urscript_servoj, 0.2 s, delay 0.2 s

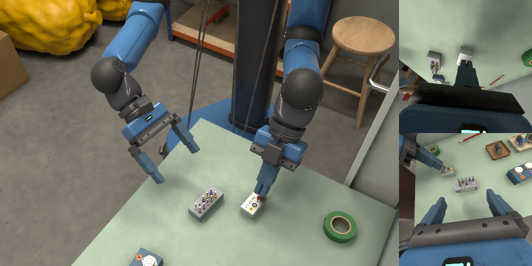R joints -23 32 67 45 -72 118, 608 167 83, 12 78 -62, 99 -15 0, 94. L joints 20 7 110 10 -88 -17, 549 342 54, 50 -1 -86, 0 100 -1, 2. Torso joints 672. Camera 976 480 744, -53 -37 -76, -55 84 -2
servoj([-0.3947, 0.5572, 1.1725, 0.7852, -1.2568, 2.0547]) # right
rq_move(0) # right
servoj([0.3446, 0.1142, 1.9169, 0.1769, -1.5315, -0.3046]) # left
rq_move(249) # left
set_torso([0.672])

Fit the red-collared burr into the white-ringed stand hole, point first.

servoj([0.3435, 0.1027, 1.8942, 0.1764, -1.4971, -0.3101]) # left
rq_move(255) # left
